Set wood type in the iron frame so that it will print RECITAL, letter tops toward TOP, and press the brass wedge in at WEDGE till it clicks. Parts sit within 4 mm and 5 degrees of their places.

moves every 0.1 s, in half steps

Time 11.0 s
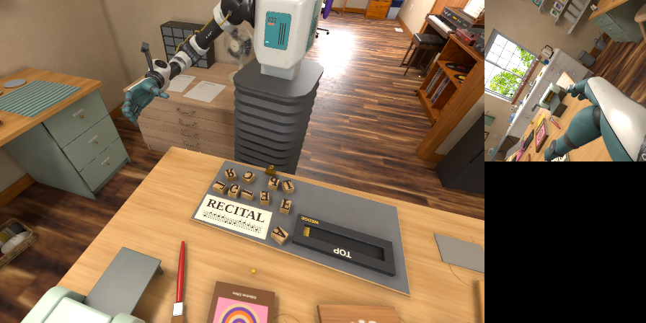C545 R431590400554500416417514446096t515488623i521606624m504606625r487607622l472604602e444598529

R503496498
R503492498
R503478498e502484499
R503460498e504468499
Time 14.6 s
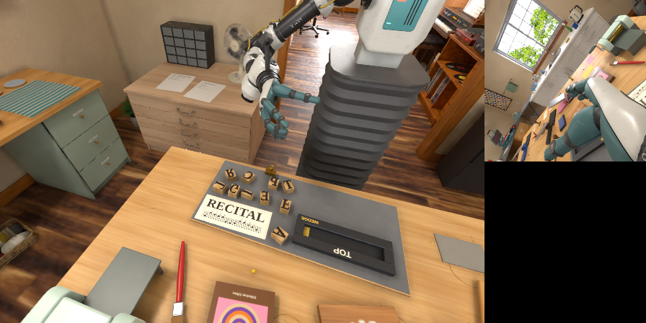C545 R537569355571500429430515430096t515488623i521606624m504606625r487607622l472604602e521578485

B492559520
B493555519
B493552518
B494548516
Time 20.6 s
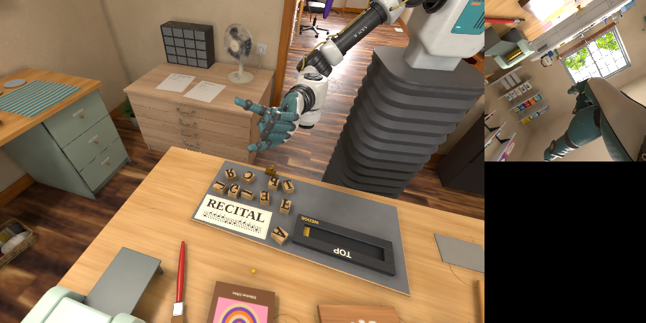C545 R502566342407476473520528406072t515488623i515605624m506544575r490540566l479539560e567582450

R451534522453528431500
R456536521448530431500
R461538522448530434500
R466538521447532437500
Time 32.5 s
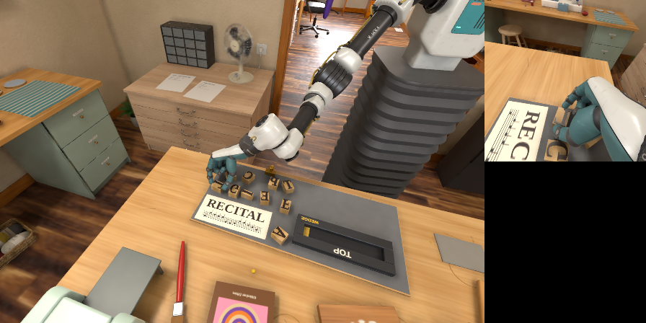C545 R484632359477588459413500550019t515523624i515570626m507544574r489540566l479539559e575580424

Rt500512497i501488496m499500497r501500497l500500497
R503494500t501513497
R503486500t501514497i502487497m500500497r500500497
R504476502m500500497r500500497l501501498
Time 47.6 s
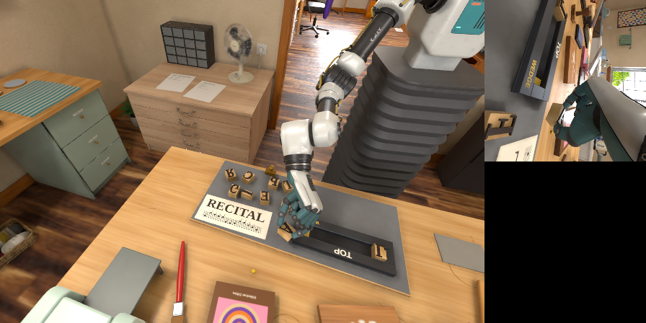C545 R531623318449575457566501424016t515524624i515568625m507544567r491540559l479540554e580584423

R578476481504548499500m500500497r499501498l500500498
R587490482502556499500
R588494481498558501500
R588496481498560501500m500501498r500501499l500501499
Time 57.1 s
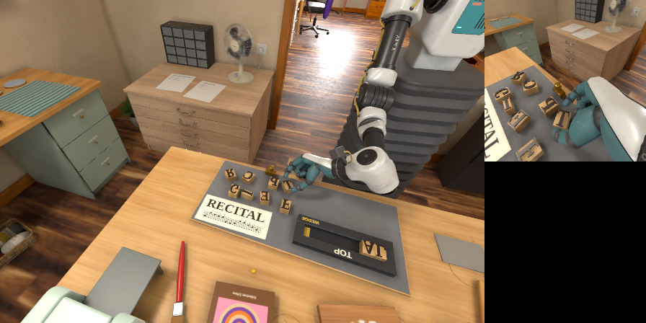C545 R538629359438577486478500598026t515518624i515575625m507543574r490540566l479539559e607591411

R502514503t500499500i499500500
hold
Rt500498500
R503496500i500501500
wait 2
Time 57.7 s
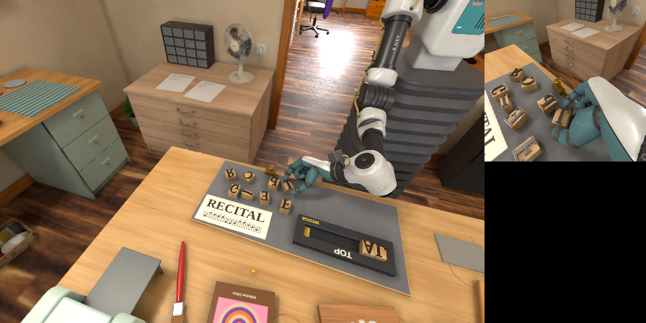C545 R538632359438578486478500598025t515519624i515575625m507543574r490541566l478539560e607591411

Rt500510500i500490500
Rt500504500i500496500m500500499r500500499l500500499
Rt500503500i500497500m499500500r501500500l501500500
Rt500501500i501497500
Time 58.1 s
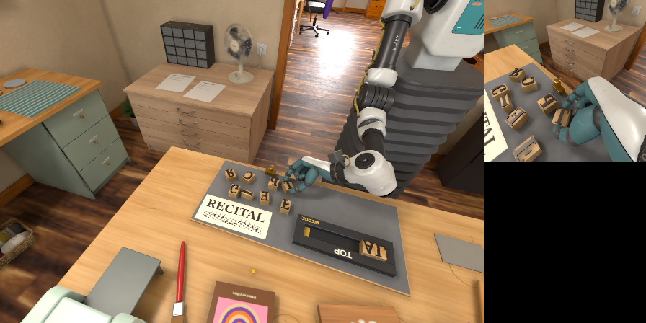C545 R538632359438578486478500597019t515523624i515571625m506543574r490541566l479539559e607591411

R501496502t500507499i501491499m500500499r500500499l501500499
Rt501513498i502486497m500500497r500500497l500500497
R501492502t501514497i501486496
R501482502t501516496i501485496m500500497r500500497l501500497
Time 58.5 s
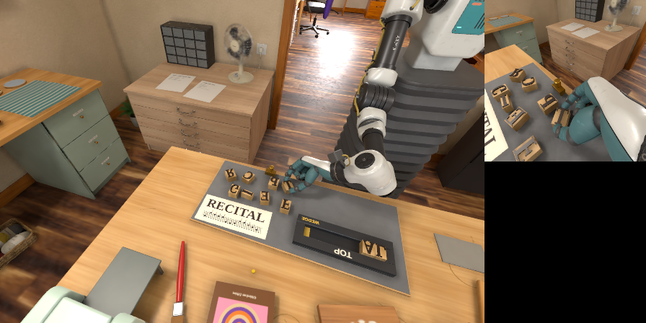C545 R538631359438578486478500597017t515524624i515568625m506543571r490540563l479539557e607591411

R501470502498500501500m500500497r500500497l501501498
R504458502500498503500i502486496m500500497l501501498
R506452495499488498500m500500497r500500497l500500498
R509450486498470491500
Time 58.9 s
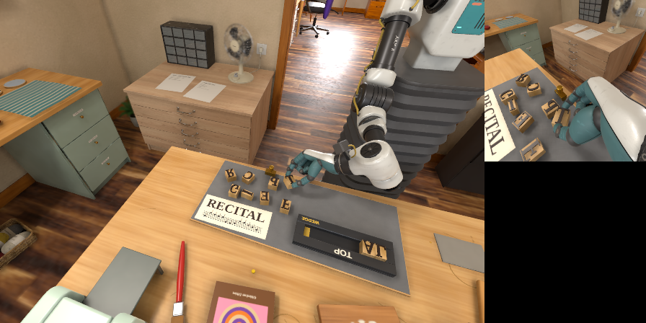C545 R539624358440578482472501596016t515525624i515568625m506543568r491540560l479540554e607592413

R513460478498454487500i502485496m500500497r500500497l500500498
R519476476499444486500
R522490473500440487500m500500497r499501498l500501498
R521496472500438493500
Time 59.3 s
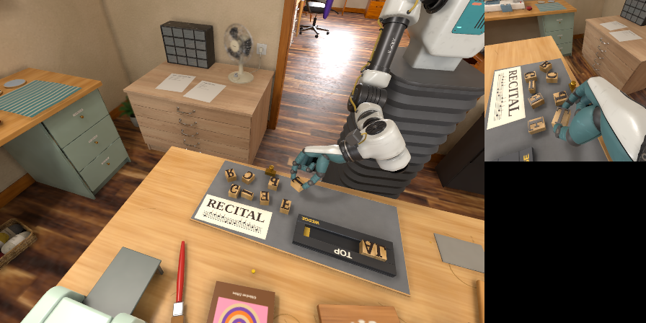C545 R543620352458583462439505579016t515525624i515568625m506544565r490541558l479540552e608596420

R521496472498436497500
R521496472497436500500m500501499r500501499l500501499
R521496472497438500500
R520498470497438502500
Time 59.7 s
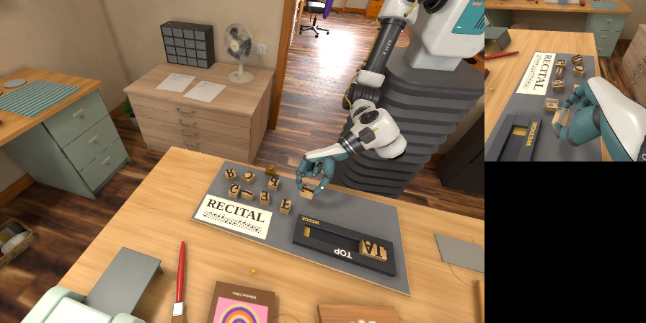C545 R547620345479583448411507546017t515525624i515568625m506544563r490542557l478541551e608600430

R520496470495436504500m500501499r500501499
R522496469496436505500
R522496466498436504500
R521496464498438504500
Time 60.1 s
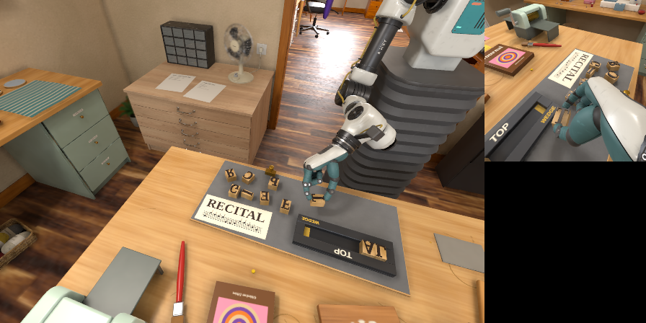C545 R552620338502581442400505504017t515525624i515568625m506545562r490542556l478541551e604601438

R523496460497438502500
R524498459497438502500
R526496458497436502500
R526496455498436501500
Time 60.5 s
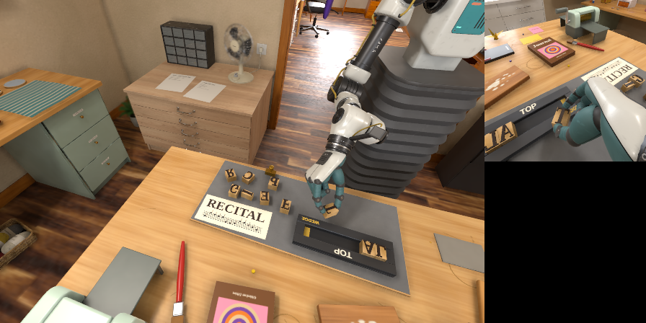C545 R557620331522581445406503466017t515525624i515568625m506545562r490542556l478541551e597599440

R527496452499438498500
R527496450499436498500
R527496447497436500500
R527496447496438501500
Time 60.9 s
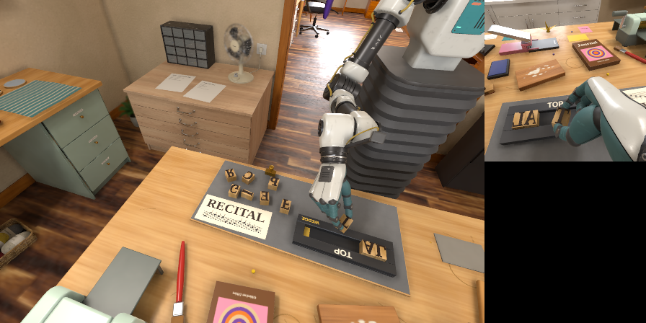C545 R564621320546580461433502426017t515525624i515568625m506545562r490542556l478541551e590594433

R527498450493442500500
R528502454492446499500
R522508466493458498500
R514514479499474496500
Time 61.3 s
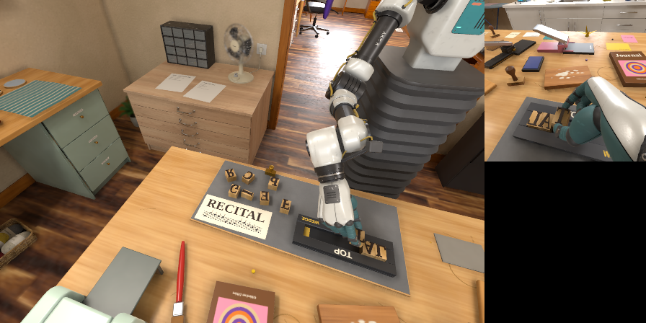C545 R568622312557578475461499408017t515525624i515568625m506545562r490542556l478541551e587587420

R510514493502486496500
hold
R504498502
hold
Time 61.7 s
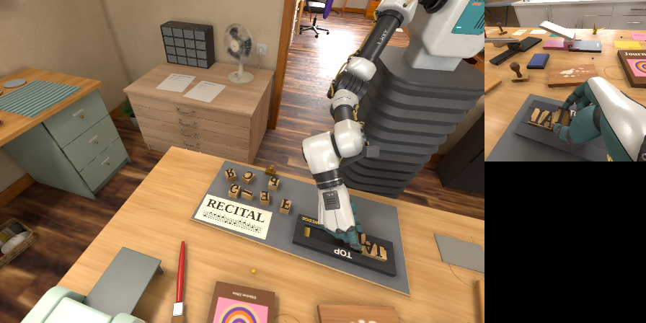C545 R569624312559577478465500406017t515525624i515568625m506545562r490542556l478541551e587585417

hold
R503500500
R504504502498500501500
R504506502
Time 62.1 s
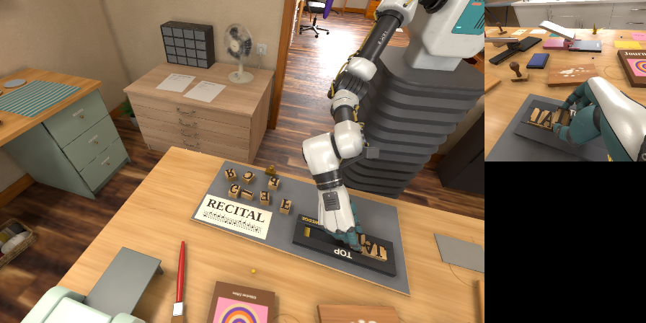C545 R569625312559577477465500406017t515525624i515568625m506545562r490542556l478541551e587585417

R502508503500498503500
R502508503
R504508502
R504510502498500501500
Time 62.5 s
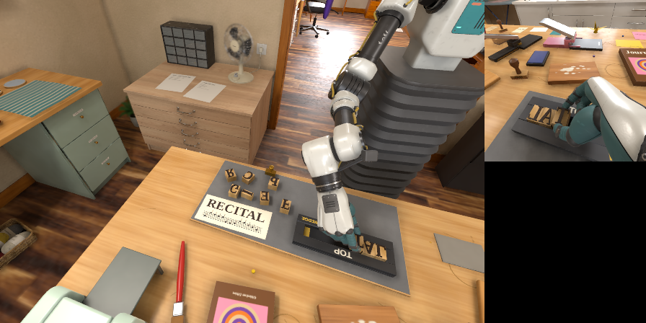C545 R569627312559578478466499406017t515525624i515568625m506545562r490542556l478541551e587585416

R501508502
R504506502
R507504500
R510508497
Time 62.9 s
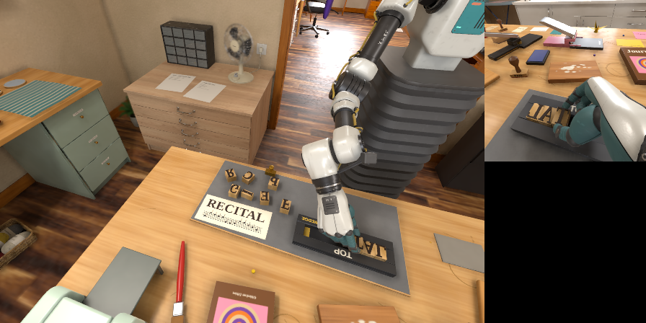C545 R570629312558578477466499406017t515524624i515568625m506545562r490542556l478541551e588585416

R508508497
R504506499
hold
hold
Rt500514497i502487497
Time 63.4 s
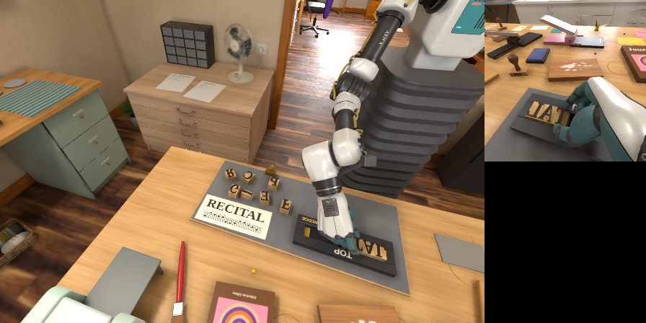C545 R570631311558578478466499406017t515524624i515568625m506545562r490542556l478541551e589585416

R503494500t500506499i501494499
Rt500501500i500499500
R503490500t500501500i500499500
R504482502t500501500i500499500
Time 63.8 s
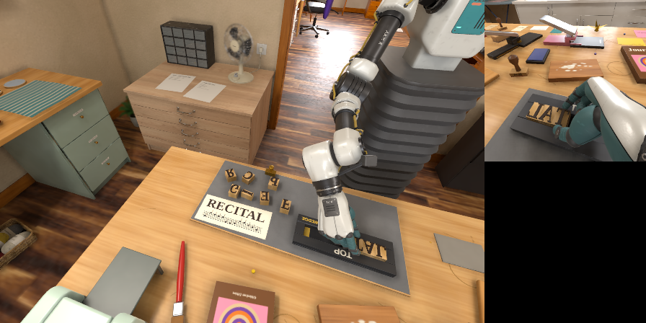C545 R570630311558578478466499406020t515522625i514569626m506545562r490542556l478541551e588585416

R502474503
R495464506501500504500
R482456513503498510500
R462460526508500521500t501503499i500498499
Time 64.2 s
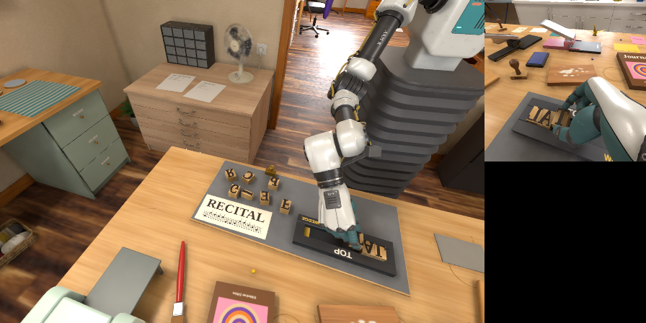C545 R568624313554581479466498406020t515522625i514569626m506545562r490542556l478541551e587586417

R445472537513502530500
R438484544515504536500t501503499i500497499
R438490544516504538500i501497500m500498512r500498510l501498508
R441494542516506538500t500507499i501493499m500498511r500498509
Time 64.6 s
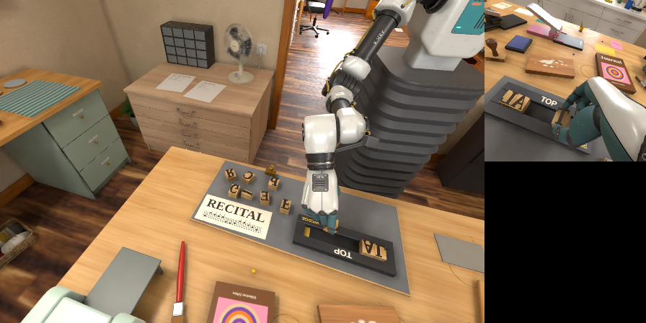C545 R554621321533594487464499407018t515523624i515569625m506543568r490541561l479540555e584586421

R440494540516506538500t500512498i502488497m500499505r500499504l500499504
R441496542516506538500t501515497i502485496m500500497r500500497l500500498
R443496541516504538500t501514497m500500497r500500497
R444496539516504538500m500500497r500500497l501501498
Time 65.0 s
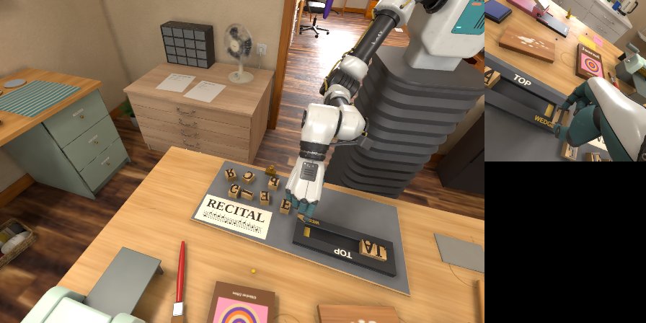C545 R541622329507600496460499408016t515524624i515568625m507543569r490540561l479539555e583586424

R443496538517506540500i502487497m500500497r500500497l501501498
R443498538517506540500t501513497l500501498
R444498539516506538500t501512497i502488497m500500497r500501497l500500498
R443498541518506537500t501511498i501489497l500500498
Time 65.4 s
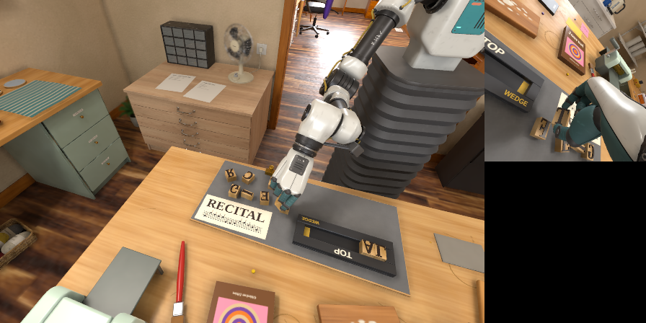C545 R528622337481598508457499410016t515524624i515568625m507543565r490541558l479540553e583587425

R440498540518506537500m500501498l500501498
R437500540519504538500t501510498r499501499
R437502543518504537500i501490498m500501499
R442504539518504534500t501510498i501491498m500501499r499501499
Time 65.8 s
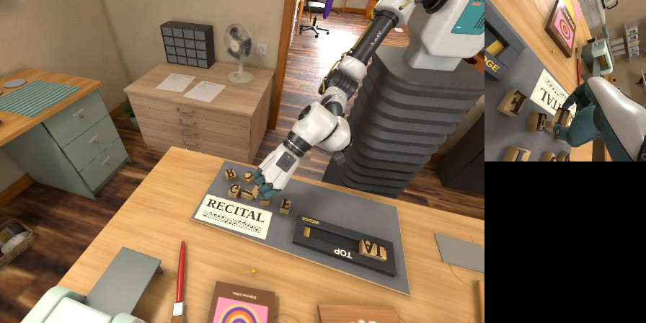C545 R514622346458589520454499411017t515524624i515568625m507544564r490542556l478541551e583588427

R449508536516502528500t501509498i502492498r500501499
R465512524512500519500
R478514517507498512500t501507499i501493499r500501500
R492508509t501509498i501491498
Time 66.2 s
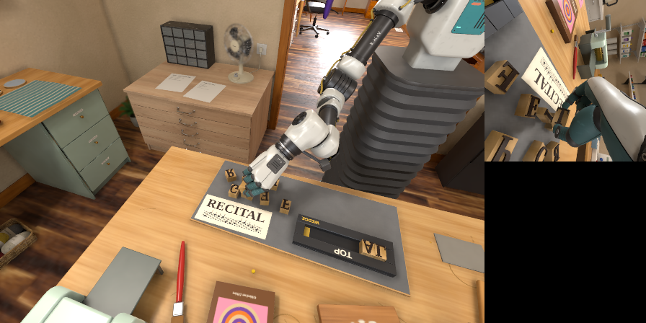C545 R507625350448581527454500411018t515524624i515568625m507545563r490543556l478542551e583588428

Rt501513497i501487497
hold
Rt501512498i502488497
Rt501510498i502490498
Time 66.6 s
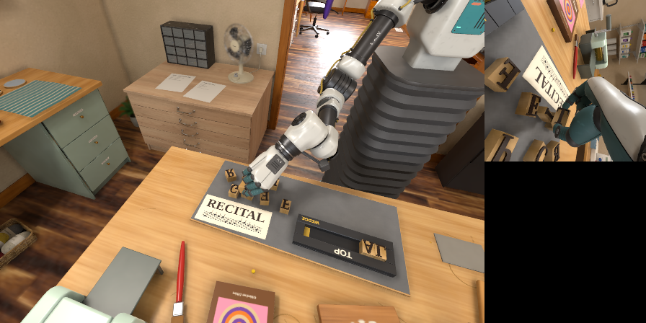C545 R507625350448581527454500411017t516524624i515568625m507545563r490543556l478542551e583588428

R501502502t501513497i502487497
R501508502500498500500t501514497i502486496
R503514500t501515497i502485496
R503514500502498499500
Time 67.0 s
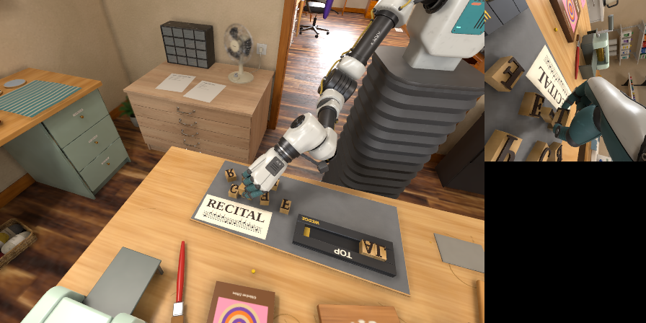C545 R507628350447581526455500411017t515524624i515568625m507545563r490543556l478542551e583588428

R501516502
R501518502
R502524503500500500500
R503518500
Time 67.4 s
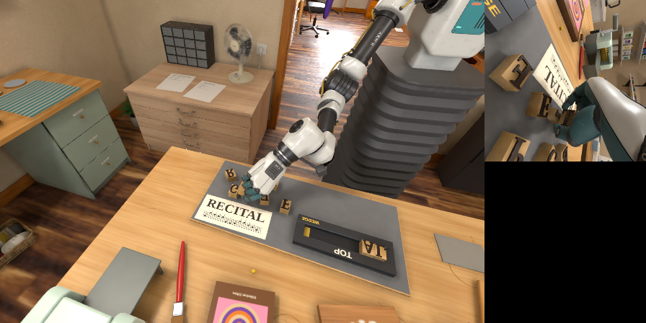C545 R506631350447581526456500410017t515524624i515568625m507545563r490543556l478542551e584588427

R503512500
hold
Rt501508498i501493498
hold
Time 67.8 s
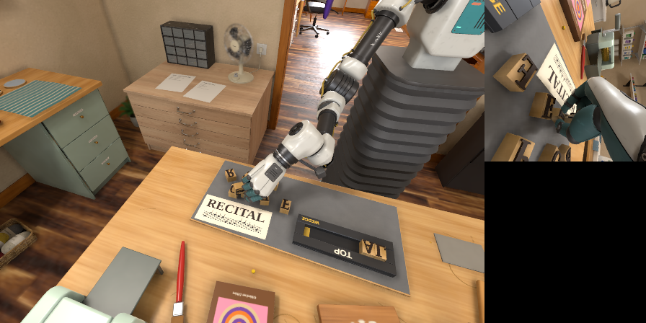C545 R507632350447581526456500410004t515533623i516559623m507545563r490543556l478542551e584589427

hold
Rt501510497i501491497
Rt501511497i501490497
R501496502t501512497i501489497
R501488502
R501480502t502513496i502488496
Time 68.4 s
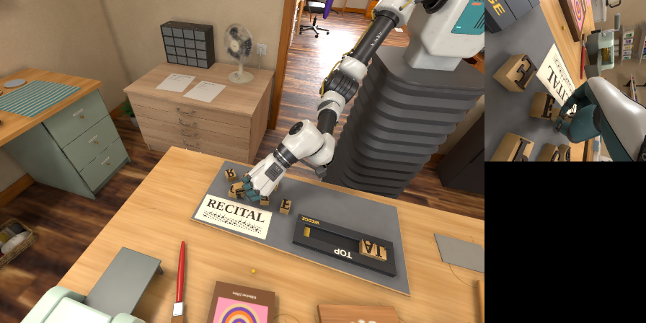C545 R507632350448581526456501410003t515534623i516559624m507545563r490543556l478542551e584589427

R501466502i503486495
R502454499500498500500
R498448484500490500500
R490450467500480500500
